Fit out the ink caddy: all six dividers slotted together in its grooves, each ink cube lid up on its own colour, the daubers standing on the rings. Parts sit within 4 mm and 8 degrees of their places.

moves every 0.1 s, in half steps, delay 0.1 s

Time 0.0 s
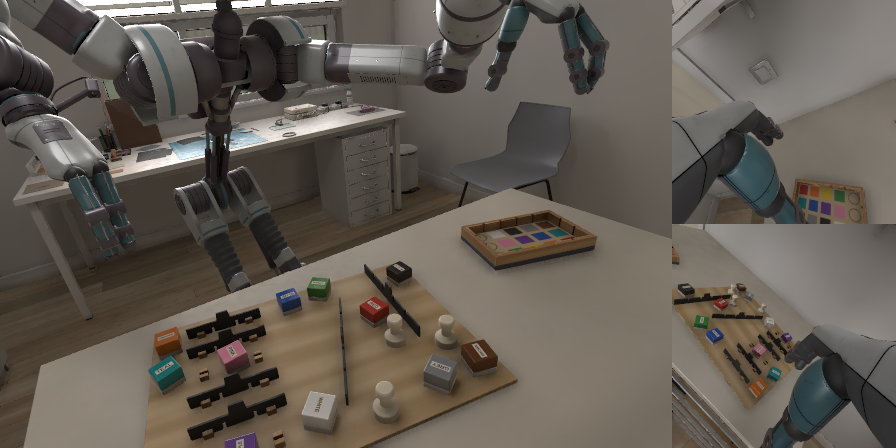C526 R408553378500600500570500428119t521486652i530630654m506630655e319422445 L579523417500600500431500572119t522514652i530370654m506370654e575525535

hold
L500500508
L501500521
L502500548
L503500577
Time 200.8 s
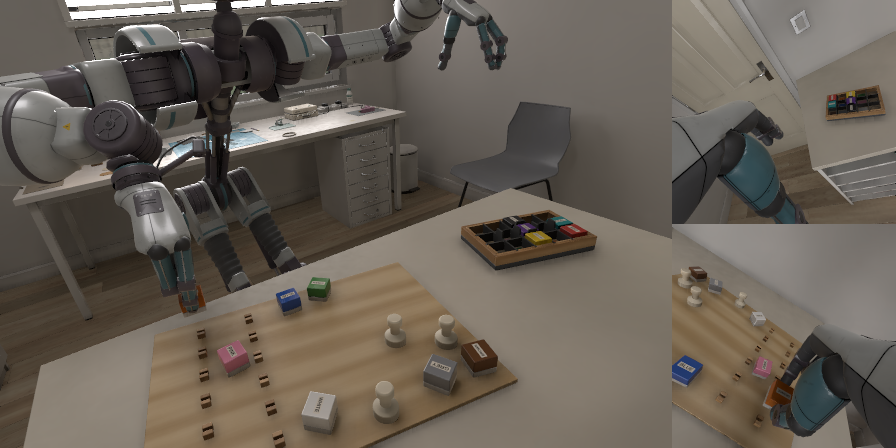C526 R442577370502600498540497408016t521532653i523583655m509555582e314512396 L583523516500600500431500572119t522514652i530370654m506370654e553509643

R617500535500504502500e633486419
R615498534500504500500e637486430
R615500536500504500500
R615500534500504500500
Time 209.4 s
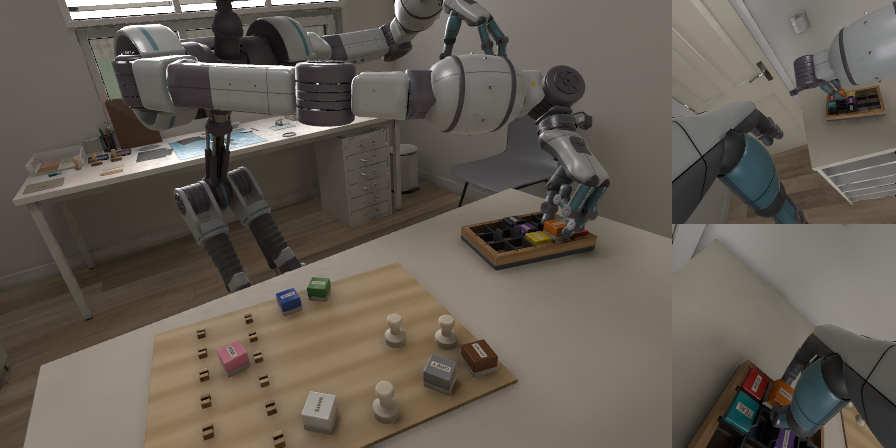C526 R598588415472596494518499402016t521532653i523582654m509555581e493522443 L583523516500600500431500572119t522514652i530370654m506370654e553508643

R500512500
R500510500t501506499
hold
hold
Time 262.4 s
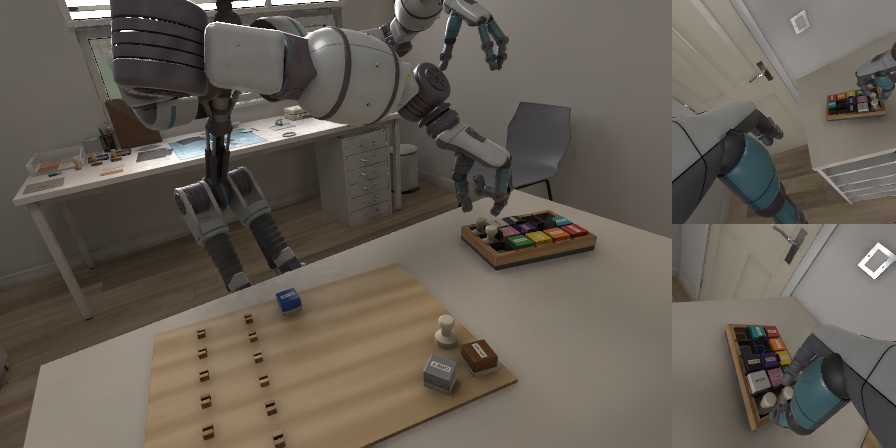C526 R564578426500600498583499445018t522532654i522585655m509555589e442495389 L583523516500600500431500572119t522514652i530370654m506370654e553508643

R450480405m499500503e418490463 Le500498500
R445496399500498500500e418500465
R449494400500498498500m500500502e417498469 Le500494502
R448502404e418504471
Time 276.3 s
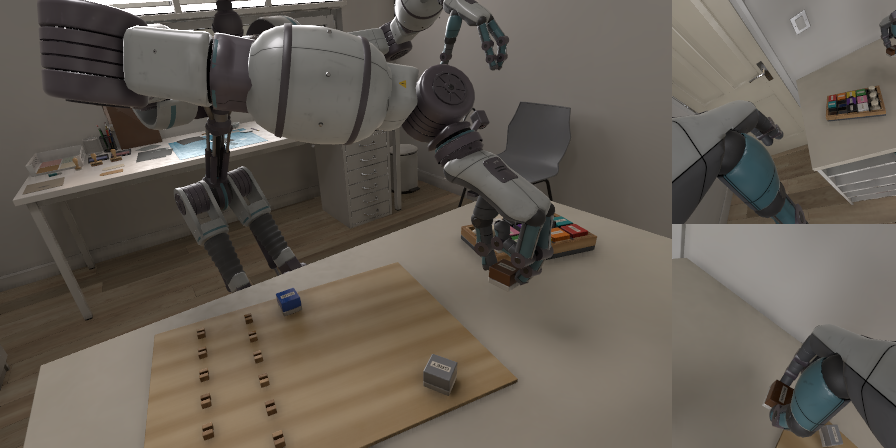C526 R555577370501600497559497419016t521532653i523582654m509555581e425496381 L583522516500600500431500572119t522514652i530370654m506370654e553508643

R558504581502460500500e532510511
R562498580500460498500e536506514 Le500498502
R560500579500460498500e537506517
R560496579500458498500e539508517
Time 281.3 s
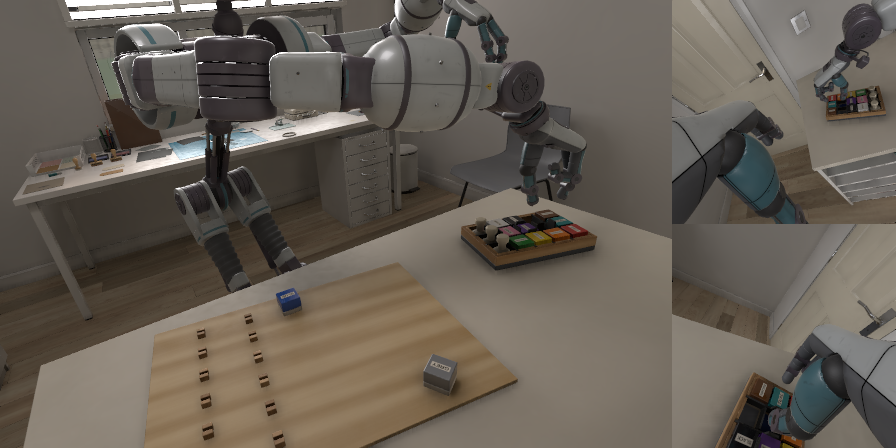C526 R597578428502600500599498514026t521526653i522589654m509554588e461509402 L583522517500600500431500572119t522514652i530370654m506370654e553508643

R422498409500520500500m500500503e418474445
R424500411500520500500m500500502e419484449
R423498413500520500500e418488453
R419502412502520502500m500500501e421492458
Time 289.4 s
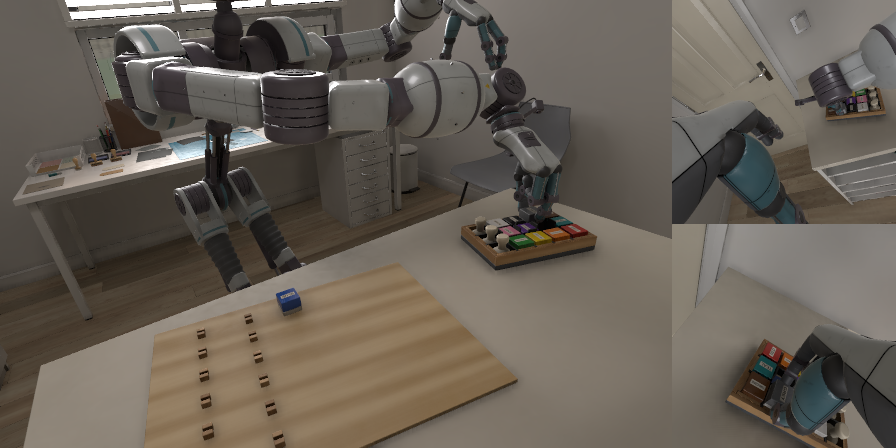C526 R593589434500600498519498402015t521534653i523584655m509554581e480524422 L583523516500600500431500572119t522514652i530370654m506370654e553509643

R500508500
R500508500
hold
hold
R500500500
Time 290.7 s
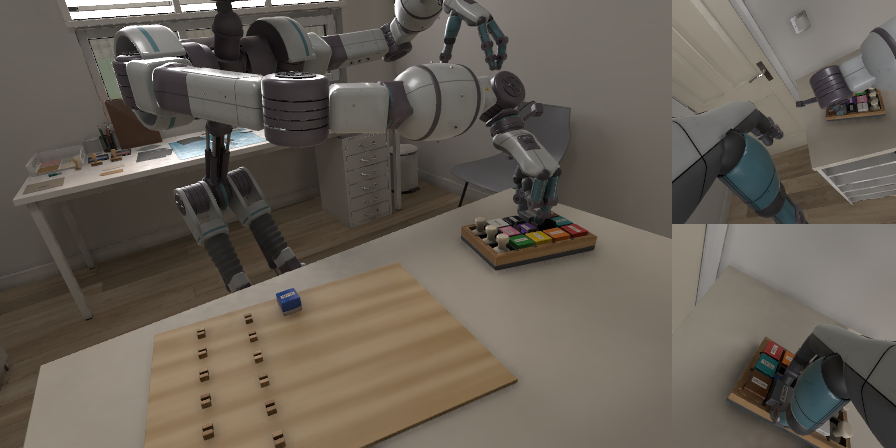C526 R593590434500600498519498402015t522534653i523584655m509554581e480524422 L583522516500600500431500572119t522514652i530370654m506370654e553508643

R500502500
Rt500499500i500501500
R500498500t500499500i500501500
R500488500t500495500i499504500
R498472500t500493500i499505500m500500505
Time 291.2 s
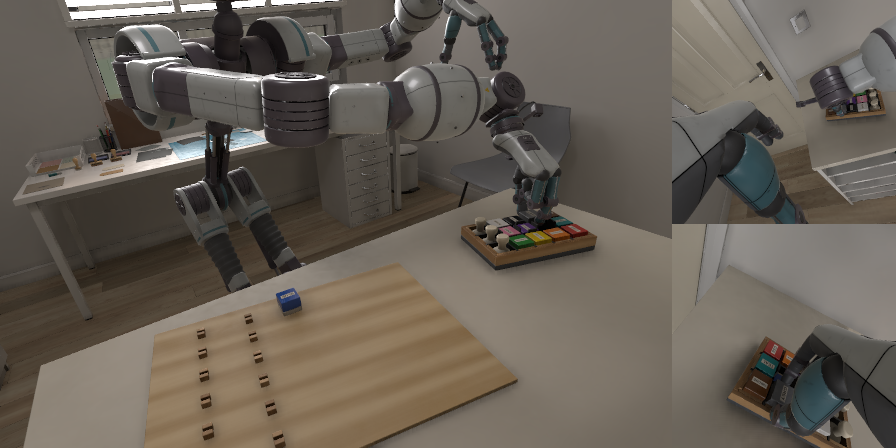C526 R593590434500600498519498402018t521532653i523586655m509554581e480524422 L583523516500600500431500572119t522514652i530370654m506370654e553509643

R485450495t500495500i499503500m500500507
R466438486500498500500m500500508
R436450473502496500500m499500506e449470435
R407474465502494500500m499500503e425480415
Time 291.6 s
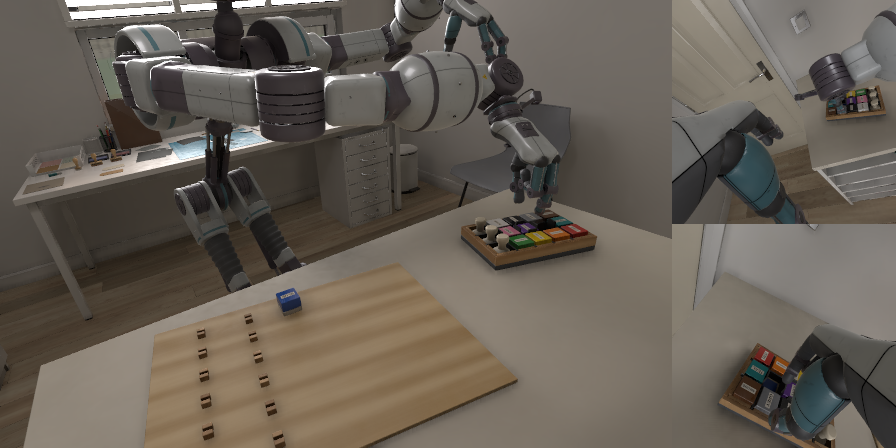C526 R589580433501600497520497402025t521526653i522590655m509554589e474519414 L583523516500600500431500572119t522514652i530370654m506370654e553508643

R391490457502494502500m500500503e411492410
R389498457502494502500e406500415
R391502457502494502500e405500423
R390504459502494502500e401498429
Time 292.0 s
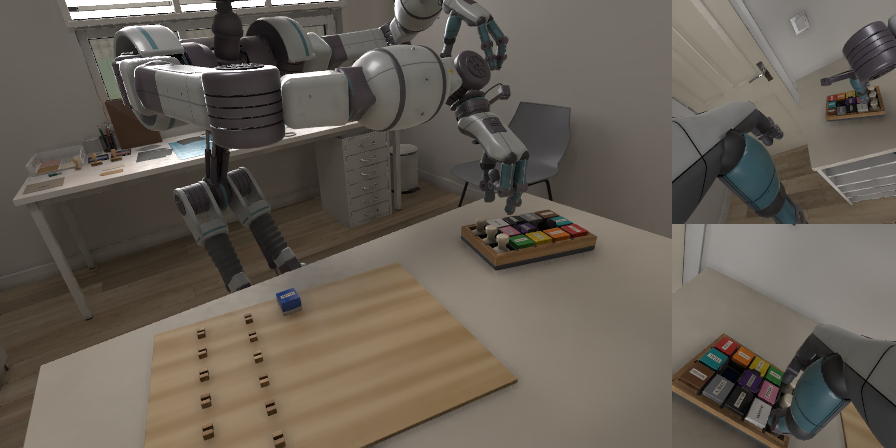C526 R571577425501600497523497403025t521526653i522590655m509554592e460518401 L582523516500600500431500572119t522514652i530370654m506370654e553508643

R388502459502494502500e398498434
R388502459502494502500e395498439
R388502459502494502500e391498445
R390502459502494502500e390496451
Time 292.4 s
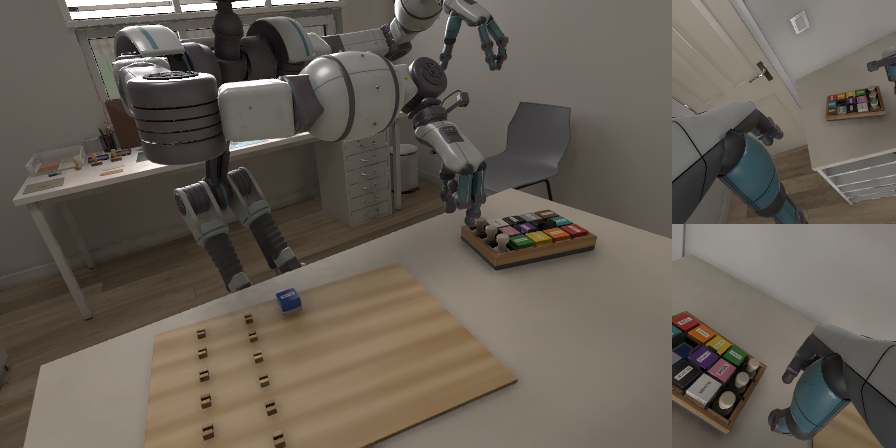C526 R546577416502600497528497404025t521526653i522590655m509554593e434517384 L583522516500600500431500572119t522514652i530370654m506370654e553508643

R390502459502494502500e387496456
R391502457500494502500e382496461
R389502457500494502500e380498469
R388502459502494502500e375496474
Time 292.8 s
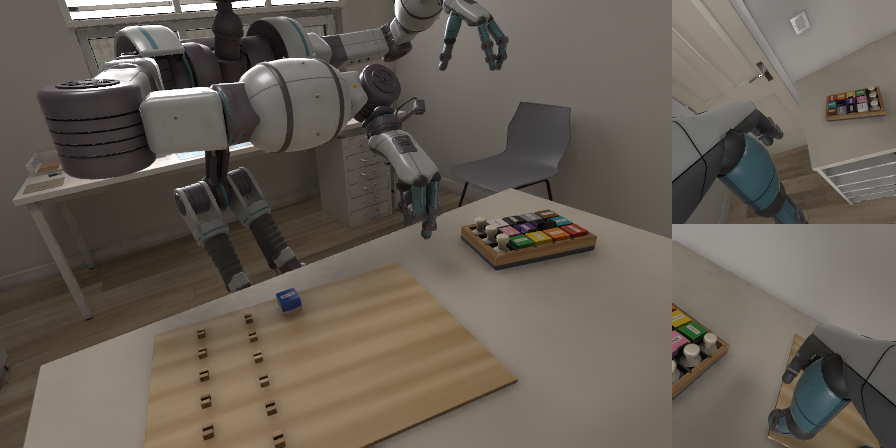C526 R527578408502600497532497405025t521526653i522590655m509554593e416517378 L583522516500600500431500572119t522514652i530370654m506370654e553508643

R390500459502494502500e371492479
R390502459502494502500e370494487
R390502459500492502500e364494494
R390500459500494500500e360492501
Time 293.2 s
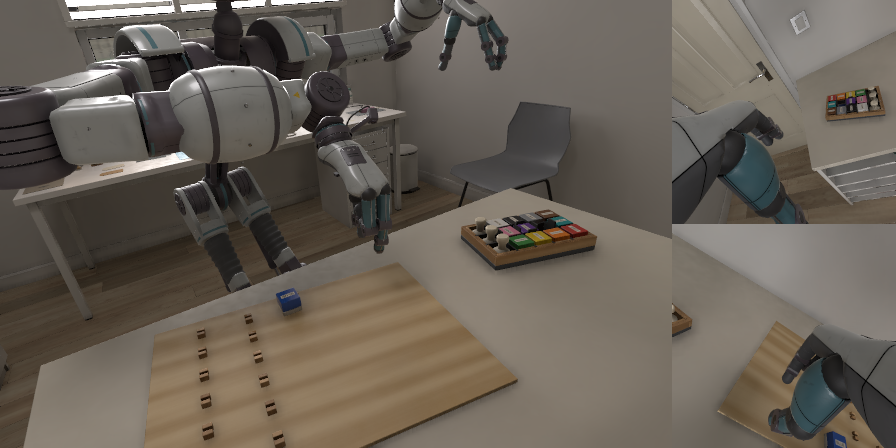C526 R504578400501600497536497407025t521526653i522590655m509554593e390516374 L583523516500600500431500572119t522514652i530370654m506370654e553508643

R390500459500494500500e360496512
R393498457502494500500e360494520
R398500461502494502500e365494525
R409504465502496502500e381498529
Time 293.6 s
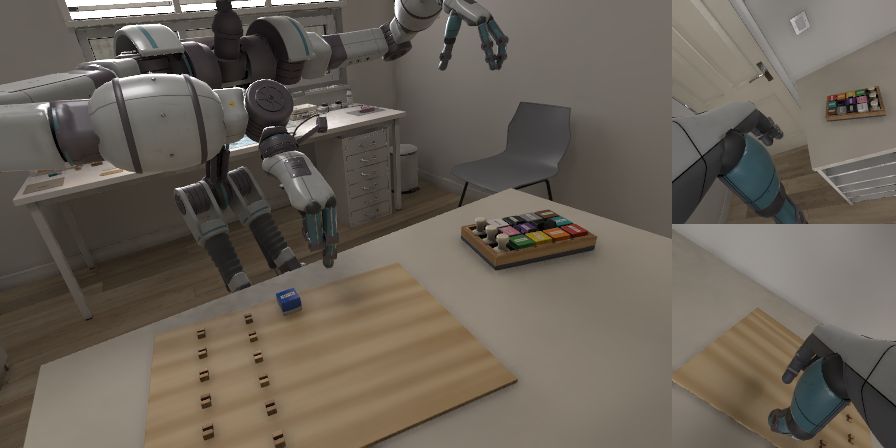C526 R480578390502600497541497409025t521526653i522590655m509554593e355515377 L583523516500600500431500572119t522514652i530370654m506370654e553508643

R436498475500496500500e412494525
R458500484
R481502494
hold
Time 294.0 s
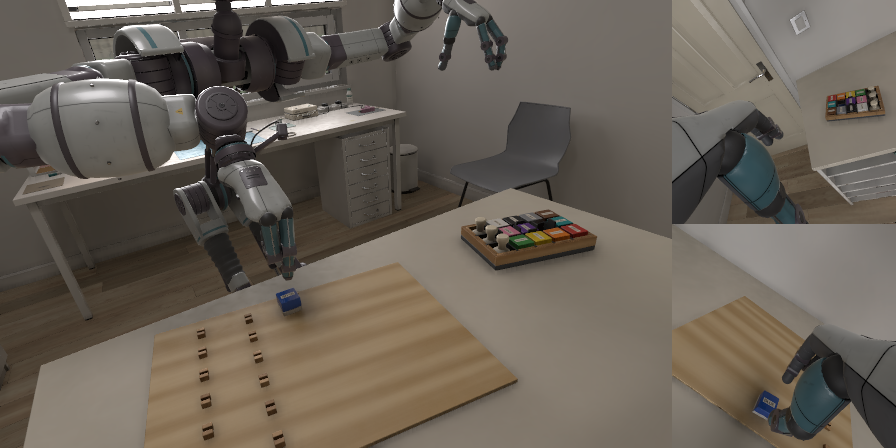C526 R467578386502600497543497410025t521526653i522590655m509554593e342514381 L582523516500600500431500572119t522514652i530370654m506370654e553508643

hold
hold
hold
R500508498
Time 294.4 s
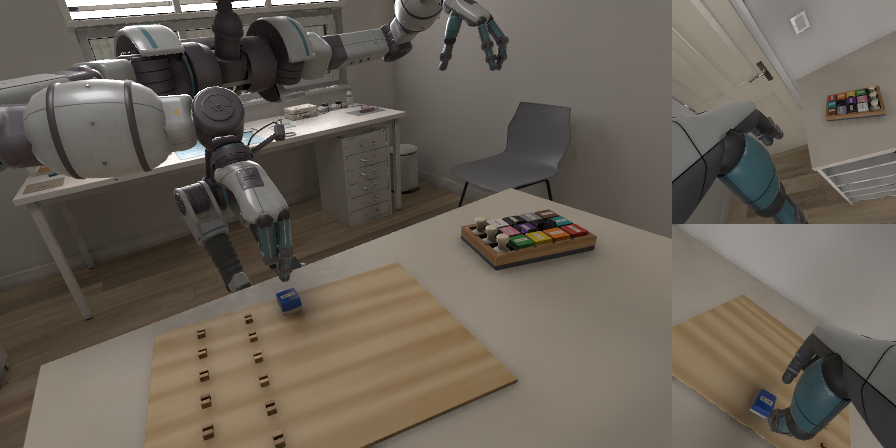C526 R467578386501600497543497410025t521526653i522590655m509554593e342514381 L583523516500600500431500572119t522514652i530370654m506370654e553508643

R505518495
R508538492
R510552490
R508556494
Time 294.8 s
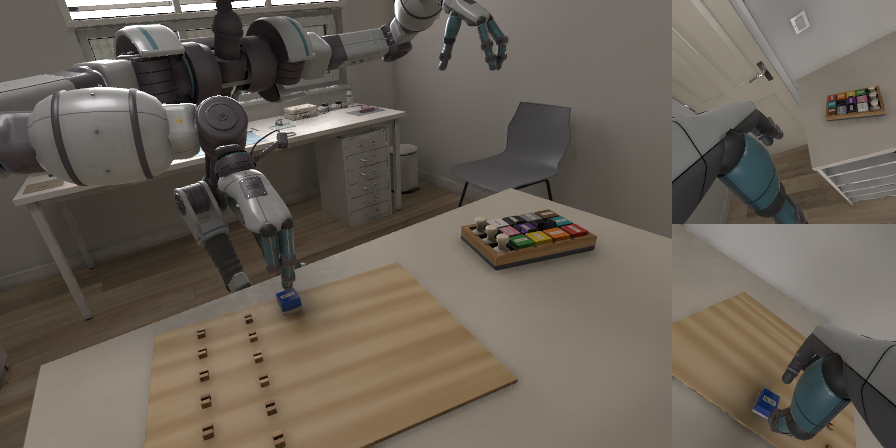C526 R468583385501600497543497410025t521526653i522590655m509554593e343515381 L583523516500600500431500572119t522514652i530370654m506370654e553508643

R502550498t500502500i500497500
R500538500t500505500i501493500e504508499
R500526500t500505500
R500512500t500505500i501493500
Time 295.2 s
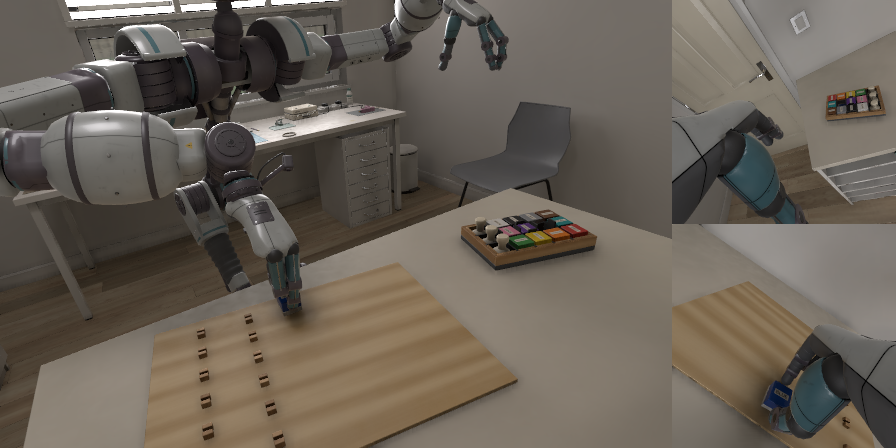C526 R469592384501600497543497410020t521529653i522586655m509554593e345519380 L583522516500600500431500572119t522514652i530370654m506370654e553508643

Rt500504500i501494500
Rt500500499i500497500
R500500500t500504499i500495498m500500498
Rt501506499i501494498m500499496
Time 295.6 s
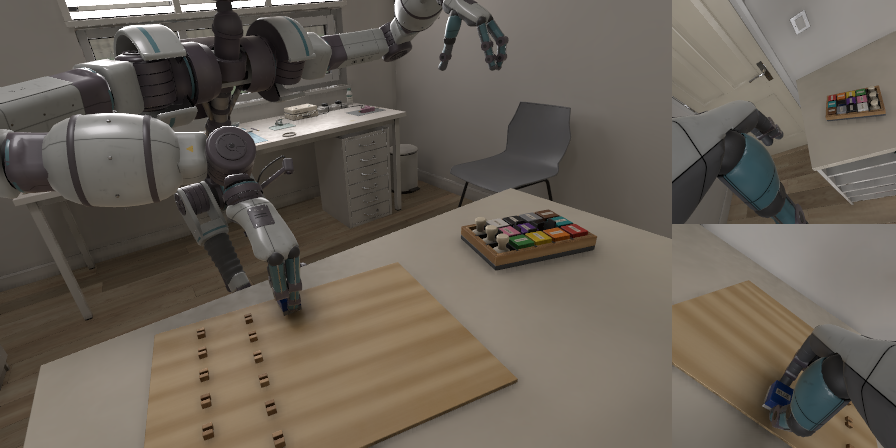C526 R469593384501600497543497410017t521530653i523582656m509554593e345519380 L583523516500600500431500572119t522514652i530370654m506370654e553508643

Rt501507499i501494498
Rt501507499i501494499m500500496
R500492500m500500496
R500480500m500500496
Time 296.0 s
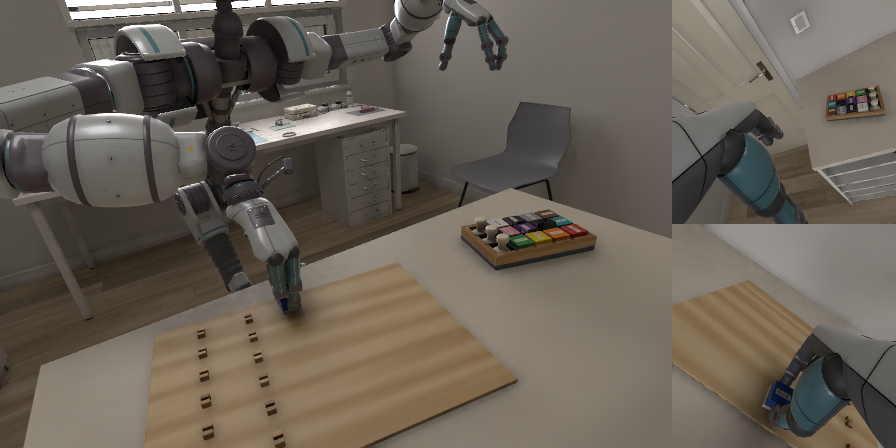C526 R469593384501600497543497410016t521531653i523581655m509554587e345519380 L583523516500600500431500572119t522514652i530370654m506370654e553508643

R504456501m500500496
R512430503
R535424510500502500500m500501497e540472486
R571442522500504500500
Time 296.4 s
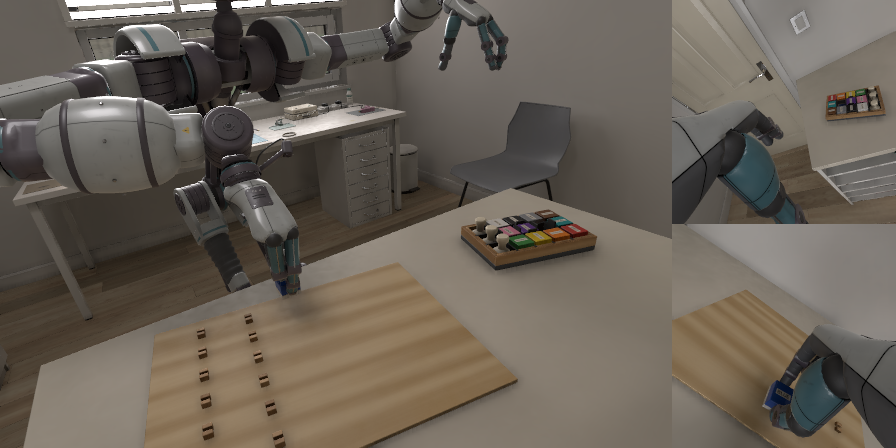C526 R470583384502600497543497410016t521531653i523581655m509554583e345517380 L582522516500600500431500572119t522514652i530370654m506370654e553508643

R600468531500506502500
R615488534500506502500m500501499e645500473
R617498535500506502500e644500479
R614500538500506500500e642500489
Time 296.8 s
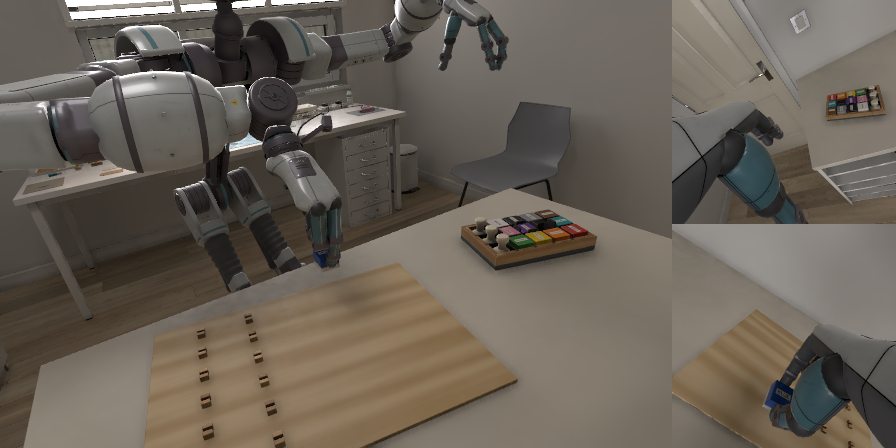C526 R490577390501600497539497408016t521531653i523581655m509555581e366515375 L583522516500600500431500572119t522514652i530370654m506370654e553509642

R612500540500506500500e638506498
R615496536498506498500e636504508
R613502536498506500500e630504513
R613502536498506500500e629506521
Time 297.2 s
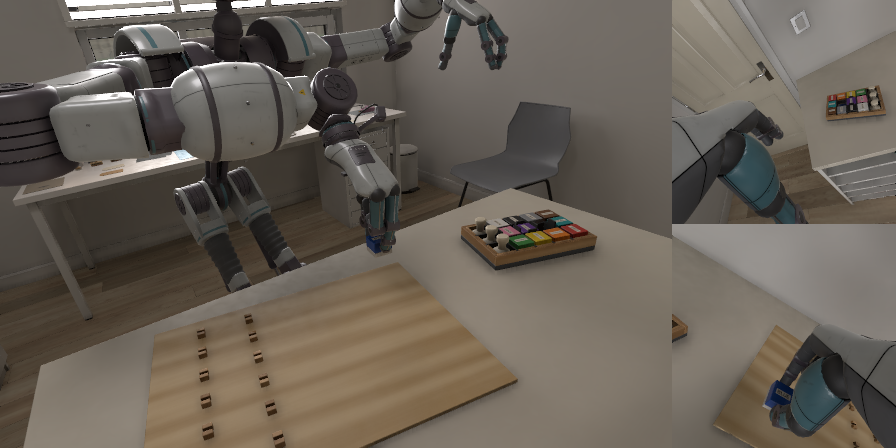C526 R516577399501600498535497406016t521531653i523581655m509555581e402515375 L582523516500600500431500572119t522514652i530370654m506370654e553509643

R615500536498506500500e623506526
R614498538498506498500e622504533
R612500538500506498500e620506541
R613498536498506498500e615504546
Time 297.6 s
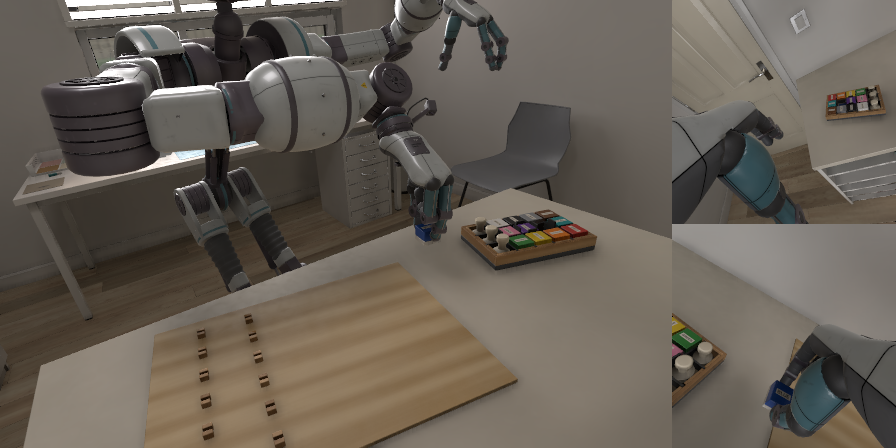C526 R536577406500600497531497405016t521531653i523581655m509555581e421516379 L583523516500600500431500572119t522514652i530370654m506370654e554509642

R613500536498506498500e613504552
R613502536498506498500e610506558
R615500536498506498500e605502563
R613500536498506498500e604502568
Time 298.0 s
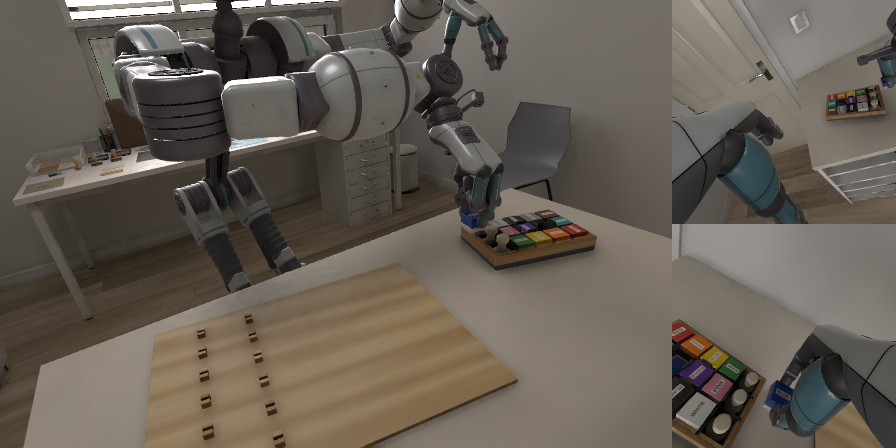C526 R562577414500600498526498403016t521531653i523581655m509555581e449517393 L583522516500600500431500572119t522514652i530370654m506370654e553508643

R613500536498506498500e600502574
R613500534498506498500e597502581
R609504533498504498500e593502587
R602510531498504498500e583506586
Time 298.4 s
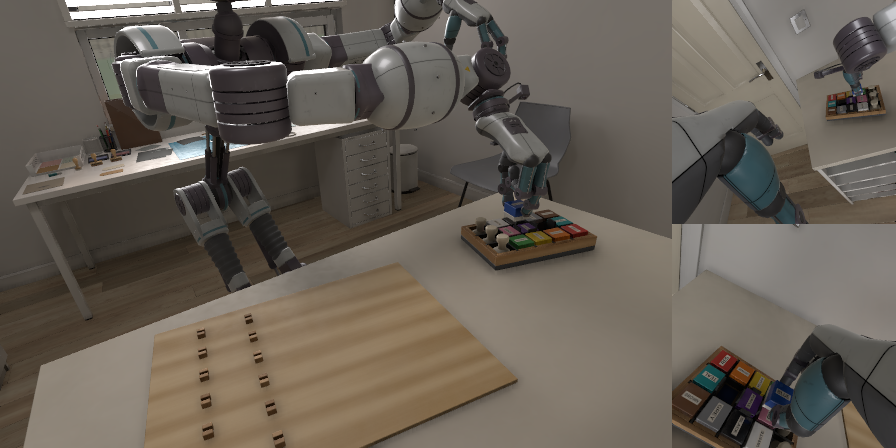C526 R582577421500600498522498403016t521531653i523581655m509555581e465517405 L583522516500600500431500572119t522514652i530370654m506370654e554509642

R577522523498504498500e564512572
R542526512
R514522501
R501514496
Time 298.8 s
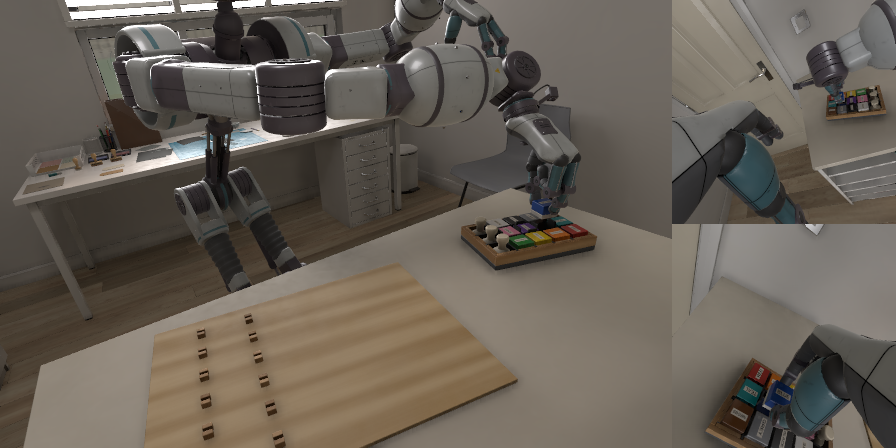C526 R595581425499600498520498402016t521531653i523581655m509555581e479519420 L583523516500600500431500572119t522514652i530370654m506370654e553509643

hold
hold
hold
hold
